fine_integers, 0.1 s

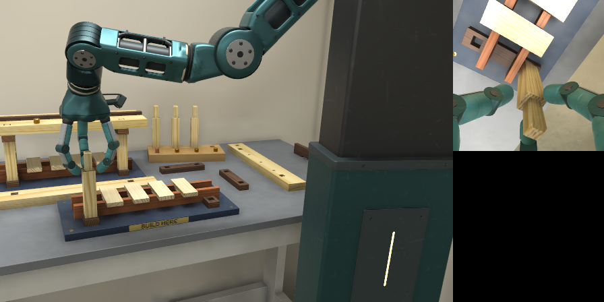R 108 508 139, -6 -1 -100, -96 -26 6, 35, tips 0 -26 153, 22 13 152, -23 13 153. Base. Camera -749 392 425, 94 -18 -28, -18 -98 5
10841,50842,13922,24603,-18795,-581,3520,0,-2599,15252,2220,1282,15228,-2258,1304,15274,0,0,0

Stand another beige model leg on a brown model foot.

11056,50626,18208,24596,-18775,-561,3476,0,-2595,15256,2184,1303,15225,-2247,1297,15278,-12,-1,-3
